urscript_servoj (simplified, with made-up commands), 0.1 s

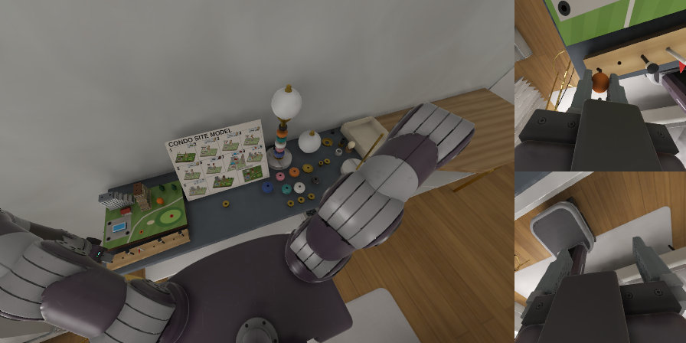R joints 69 8 52 120 -16 -1 -38, 139 -388 140, 1 -1 -100, -26 -97 1, 94. L joints 45 58 5 105 -1 12 -72, 331 466 76, 1 1 -100, -46 -89 -2, 25. Torso joints 765. Base. Camera 7 -23 868, 52 -19 -83, -34 -94 0
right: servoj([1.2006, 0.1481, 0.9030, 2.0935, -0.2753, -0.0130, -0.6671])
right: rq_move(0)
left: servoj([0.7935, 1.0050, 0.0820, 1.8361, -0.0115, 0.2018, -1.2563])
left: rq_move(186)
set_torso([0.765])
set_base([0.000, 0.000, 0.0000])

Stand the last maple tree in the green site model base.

right: servoj([1.1999, 0.1494, 0.9017, 2.0935, -0.2751, -0.0128, -0.6667])
left: servoj([0.6933, 0.9559, 0.0831, 1.8686, -0.0123, 0.2225, -1.0934])
left: rq_move(255)
